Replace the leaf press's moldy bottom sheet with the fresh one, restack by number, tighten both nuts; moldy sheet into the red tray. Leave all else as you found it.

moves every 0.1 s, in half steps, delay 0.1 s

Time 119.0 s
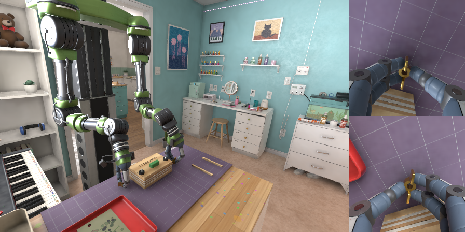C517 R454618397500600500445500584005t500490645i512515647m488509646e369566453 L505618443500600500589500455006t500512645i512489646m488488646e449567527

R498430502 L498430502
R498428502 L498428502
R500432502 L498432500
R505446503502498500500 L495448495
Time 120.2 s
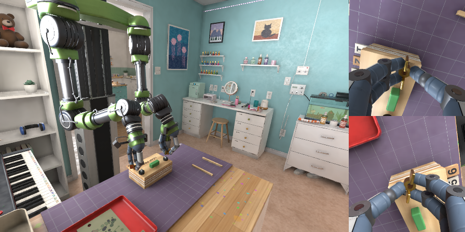C517 R467600401497600503441495581005t500490645i512515647m488509646e381567446 L497600433498600499586501450006t500512645i512489646m488488646e451565520

R528498510502496502500 L488498490
hold
hold
hold
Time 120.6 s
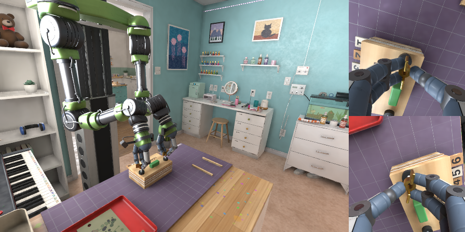C517 R472600403495600505439494579005t500490645i512515647m488509646e386567444 L495600430498600499586501449006t500512645i512489646m488488646e451565518

hold
L498500502498500500500
R501500504 L499500504
R501500506498500498500 L499500504496500501500
hold
R499502504498498500500 L498502502
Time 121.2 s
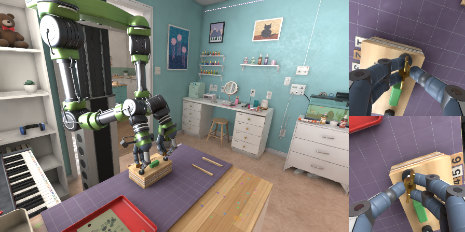C517 R472600403496600504439494579005t500490645i512515647m488509646e386567444 L495600431498600498586501449006t500512645i512489646m488488646e451565519

R498504502 L500504502498498500500
R498508502 L500508502
R498510502 L500510502
R498510502 L498510502
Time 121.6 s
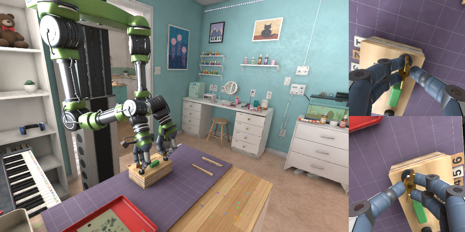C517 R472601403496600504439494579005t500490645i512515647m488509646e386567444 L495601431497600497586501450006t500512645i512489646m488488646e450565520

R498510502 L498510502
R498508500 L498510502
R498508500 L498510502
hold
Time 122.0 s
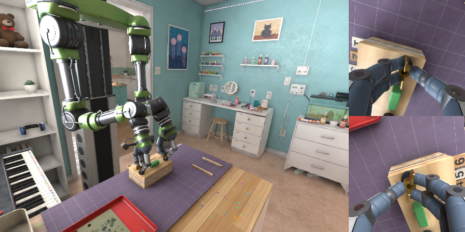C517 R472603403496600504439494579005t500490645i512515647m488509646e385567445 L495603431497600497586501450006t500512645i512489646m488488646e450565520

R500504502 L498504502
hold
hold
Rt500506497i500492497m500496498 Lt500494497i500504498m500505498
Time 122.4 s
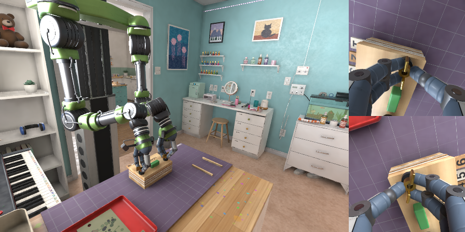C517 R472604403496600504439494579004t500490645i512515647m488509646e385567445 L495604431498600497586500450006t500512645i512489646m488488646e450565520

Rt500502499i500497499m500499499 Lt500498499i500501499m500502499
Rt500499500i500501500m500501500 Lt500501500i500499500m500499500
Rt500498500i500502500m500502500 Lt500502500i500498500m500498500
R498500502t500497500i500503500m500503500 Lt500503500i500497500m500496500
Rt500496500i500504500m500505500 Lt500504500i500495500m500495500
Rt500490500i500509499m500511500 Lt500508500i500491500m500491500
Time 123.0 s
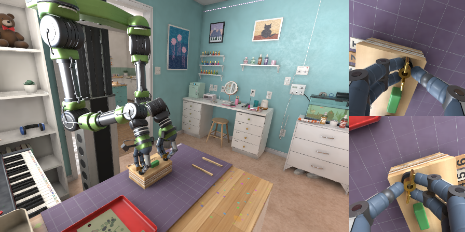C517 R472604403495600504439494579010t500487645i512518647m488511646e385567445 L495604431497600497586501450012t500515645i512487646m488485646e450565520

Ri500506500 Li500492501m500494501
Ri500501500m500507501 Lt500505501
Li500498501m500499500
R498498502t500494501i500502500m500506501 L498498500t500505501i500495501m500496500
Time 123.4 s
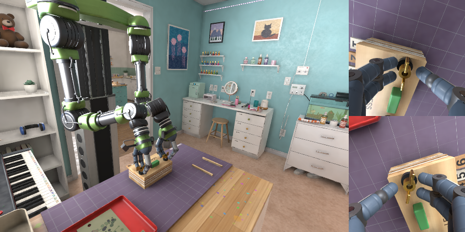C517 R472604403496600504439494579026t500478645i512523647m488521646e385567445 L495604431497600497586501450026t500522645i512479646m488478647e450565520

R493490509497500496500t500492501i500506500m500508500 L493498497498502500500t500508500i500492500m500493500
R488484516495500493500t500493500 L485498494496502503500i500493500
R487484518493500493500 L472498490493504505500
R486490514495500493500 L463498485489504510500
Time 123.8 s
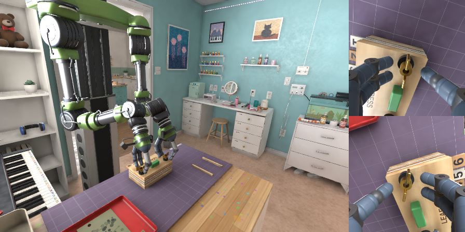C517 R471602405498600502439497579039t500471646i512528647m488528647e383567445 L494604430497600496586501449040t500529646i512472647m488472647e450565520

R491496509t500499500 L463500483489504510500
L470502487491504507500
L482508491
L491514497496502503500
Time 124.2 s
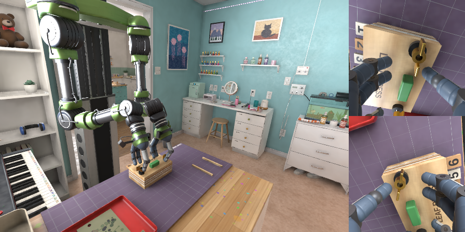C517 R470602406501600500439500579041t500470645i512529647m488529647e379567447 L488604427492599490585502447042t500530646i512471647m488471647e449566521

L496518501
L498520502
L498518502
L498520502
